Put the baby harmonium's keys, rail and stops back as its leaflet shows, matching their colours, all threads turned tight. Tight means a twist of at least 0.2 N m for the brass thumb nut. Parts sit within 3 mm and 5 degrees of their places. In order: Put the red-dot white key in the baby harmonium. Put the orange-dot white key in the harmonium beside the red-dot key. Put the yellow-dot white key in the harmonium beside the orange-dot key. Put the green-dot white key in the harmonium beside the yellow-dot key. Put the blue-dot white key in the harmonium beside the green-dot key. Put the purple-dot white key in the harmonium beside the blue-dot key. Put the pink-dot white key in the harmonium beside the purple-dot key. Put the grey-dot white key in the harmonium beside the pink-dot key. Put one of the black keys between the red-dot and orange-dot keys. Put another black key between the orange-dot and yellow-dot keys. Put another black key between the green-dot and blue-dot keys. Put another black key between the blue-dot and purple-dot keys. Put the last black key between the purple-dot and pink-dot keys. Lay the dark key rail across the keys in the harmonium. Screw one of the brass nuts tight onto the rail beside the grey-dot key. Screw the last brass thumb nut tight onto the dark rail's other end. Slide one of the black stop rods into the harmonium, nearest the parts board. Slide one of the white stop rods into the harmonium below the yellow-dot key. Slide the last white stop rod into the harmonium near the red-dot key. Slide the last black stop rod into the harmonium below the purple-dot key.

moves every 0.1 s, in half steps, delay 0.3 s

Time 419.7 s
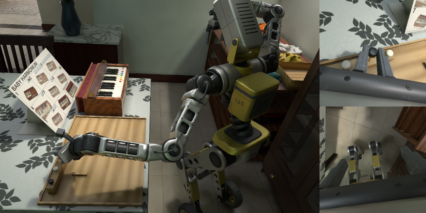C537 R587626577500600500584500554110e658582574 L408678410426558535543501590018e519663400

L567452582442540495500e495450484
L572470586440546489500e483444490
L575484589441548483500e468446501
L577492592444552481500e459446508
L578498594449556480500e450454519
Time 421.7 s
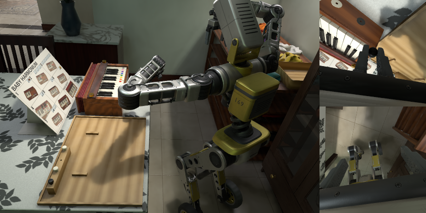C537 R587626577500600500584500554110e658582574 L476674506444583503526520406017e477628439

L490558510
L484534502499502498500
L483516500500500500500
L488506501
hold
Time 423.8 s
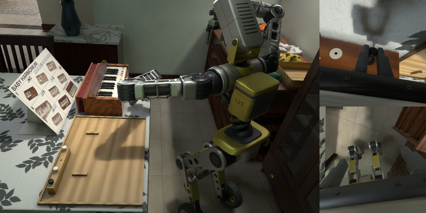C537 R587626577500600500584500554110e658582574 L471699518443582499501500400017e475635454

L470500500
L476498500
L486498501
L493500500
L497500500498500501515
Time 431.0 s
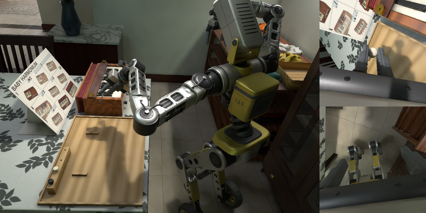C537 R587626577500600500584500554110e658582574 L444658484428569506570571511017e493633410

L559534605450552496500e462464629
L556534605452552495500e476470631
L556538605454552494500
L556546605454554494500
L552550603454556494500
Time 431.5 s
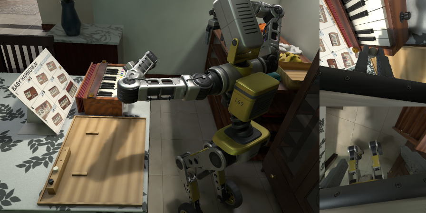C537 R587626578500600500584500554110e658582574 L460666513434575503561556444017e476623442

L547556602455554493500
L541564597460550492500
L528572586471538494500
L513574569482526496500
L499562543492516499500
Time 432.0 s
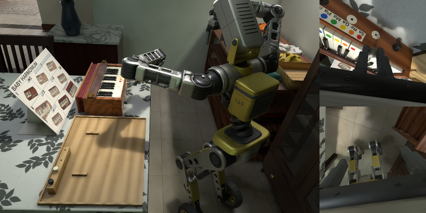C537 R587626577500600500584500554110e658582574 L475679542440580500523517404017e477620478

L489546518
L481528504502502499500
L480516500
L487506499
hold
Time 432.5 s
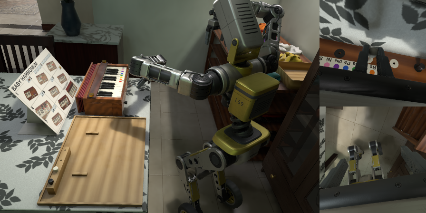C537 R587626578500600500584500554110e658582574 L477697558442582499501500400017e484628495

hold
hold
L494498499
L489498498
L487500499
L490500500
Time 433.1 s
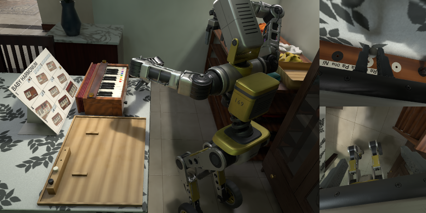C537 R587626577500600500584500554110e658582574 L475699558443582500501500400017e483629494

L493500500
L493500500
L493500500
L493500500
hold
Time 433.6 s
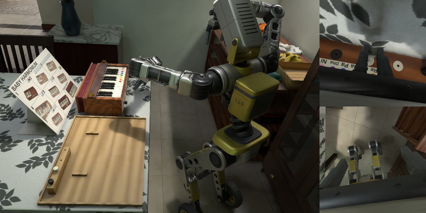C537 R587626577500600500584500554110e658582574 L472699558443582500501500400017e483629493

hold
hold
L487500499
L473500500
L468500501
L470500500
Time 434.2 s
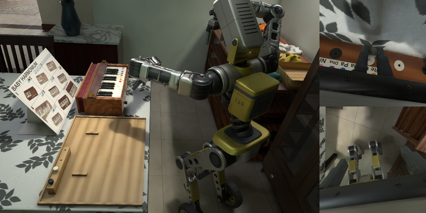C537 R587626577500600500584500554110e658582574 L471699558443582500501500400017e483629493

L477500499
L484500499
hold
L496500501498498501515
hold
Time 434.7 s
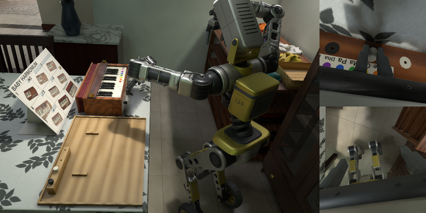C537 R587626577500600500584500554110e658582574 L463699558443582500501500400017e482629491

L497500500500500500500
hold
L503496500
L516482501
L527464500
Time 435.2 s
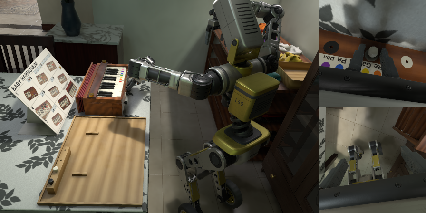C537 R587626578500600500584500554110e658582574 L462699557443582499501500400032e482629491

L524458495
L514460485503498500500
L503450460508492501500
L495440435513484501500
L482440414523474501500
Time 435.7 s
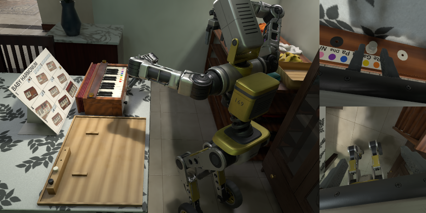C537 R587626578500600500584500554110e658582574 L467691557443582500501500400032e481625489

L473446398532466504500
L468452392540460503500
L466458391541456502500
L462464389542456499500
L461468388542458499500
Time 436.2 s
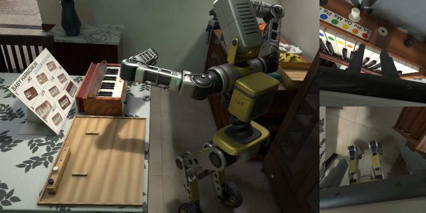C537 R587626578500600500584500554110e658582574 L464677538441580503519518404032e475621468

L459472386543458501500
L459472389544458500500
L459476389543458498500
L458480387544460495500e582548388
L456480389544460495500e588558404
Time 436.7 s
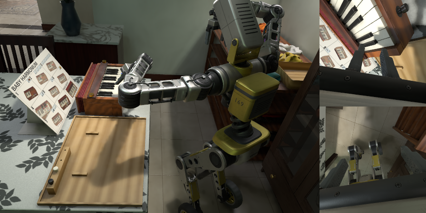C537 R587626577500600500584500554110e658582574 L454667507437577511553553434032e480626429

L458484387544460495500
L458488387545462494500
L455488387545462494500e586552452
L455490387545462494500e575554470
L455492387547464493500e563550484
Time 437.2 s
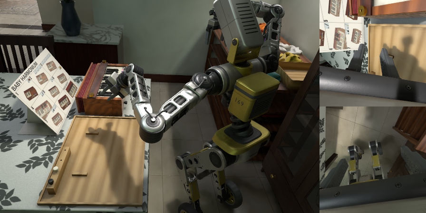C537 R587626577500600500584500554110e659582574 L443661476433572518571569486032e503640401

L455496387547464490500e549542492
L455500387547464490500e534536500
L456502389547466490500e521532505
L456506389547466490500e509526509
L455512387546466489500e497520510
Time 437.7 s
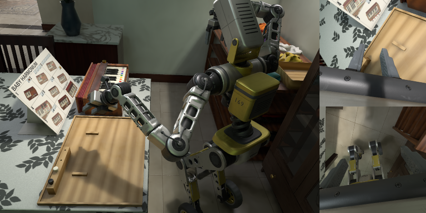C537 R587626577500600500584500554110e659582574 L431658444430567526570557542032e523653393

L454520390546468489500e487514512
L455532394543472488500e478508514
L458544402537476490500e473502514
L470554425524482492500e478506514
L479558451512490496500
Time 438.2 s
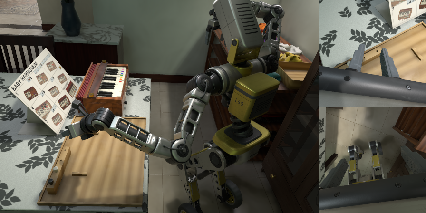C537 R587626577500600500584500554110e659582574 L419661413427560533554521581032e524660396

L487558475
L496550491500498500500
L500530497
hold
hold
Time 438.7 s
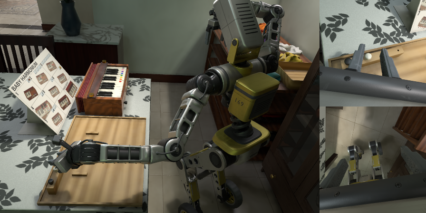C537 R587626577500600500584500554110e659582574 L412676395426557536543500590032e518662399

hold
L494526505
L484548509
L483548507
L489536505
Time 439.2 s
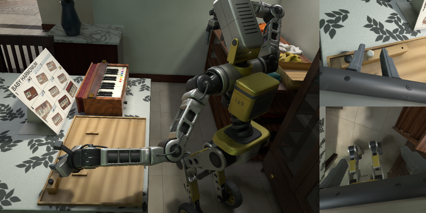C537 R587626577500600500584500554110e658582574 L412680395426557535543500590032e519663400

L494524505e489510513
L495516504
hold
L499502498500500500468
hold
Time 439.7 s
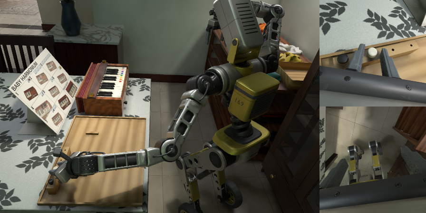C537 R587626577500600500584500554110e659582574 L408691397426557535543500590032e516666403

hold
hold
L500494500
L500466500
L501434502
L504410505497502500500e499470481
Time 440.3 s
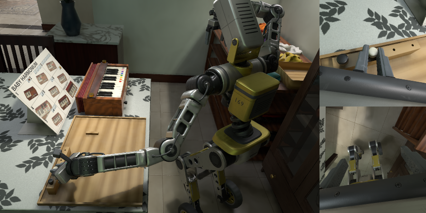C537 R587626577500600500584500554110e659582574 L408691396426557535543500590017e516666404

L508400511496502501500e499468481
L519406533488508504500e511478482
L534420557479514505500e523486481
L545440576467522509500e530494480
L554456592457528512500e531494482
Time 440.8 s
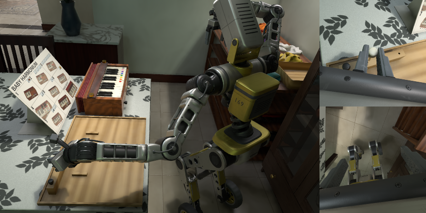C537 R587626577500600500584500554110e658582574 L409670399426558534544503590017e517659398

L558472601452534512500e530492483
L560484603449536512500e522488486
L561494604449536512500e513484488
L561500604450538509500e505480489
L559504605450538509500e490472493
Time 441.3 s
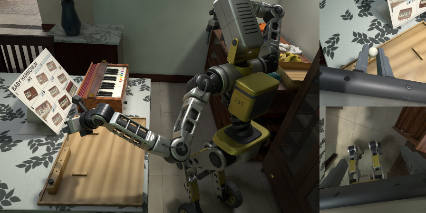C537 R587626577500600500584500554110e658582574 L421657420428562530560535572017e524657394

L559508605451538508500e478464496
L559512605450540506500e462462503
L559516605450540506500e449454508
L558520604452540505500e432450522
L558520604454540504500e417450538
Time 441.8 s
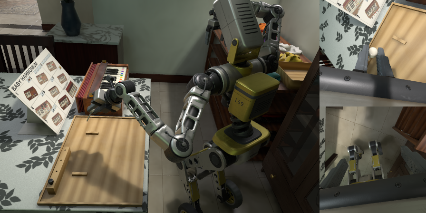C537 R587626577500600500584500554110e658582574 L438657449431568522572566523017e524650392

L556524605454540504500e404450558
L555526603454542504500
L555530603454542501500
L555534603454542501500
L552536603456544500500
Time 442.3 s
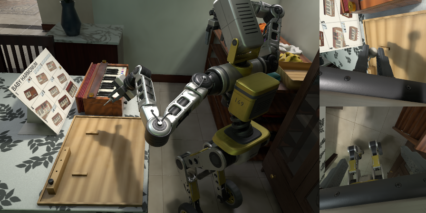C537 R587626577500600500584500554110e658582574 L454662478434574515566566463017e503637400

L551538601454544499500
L551544601454544499500e454478655
L547548602456544497500e473482653
L541554601460544497500e489494639
L537564595465540496500e503506626
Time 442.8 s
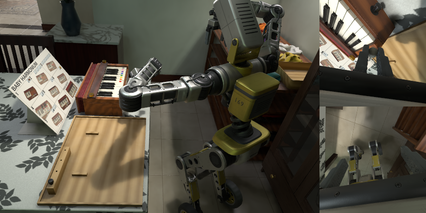C537 R587626577500600500584500554110e658582574 L468672506439579507540538417017e478626434

L523570580473530497500
L511570563483520497500
L498558538493510497500
L489540518499504498500
L484524505
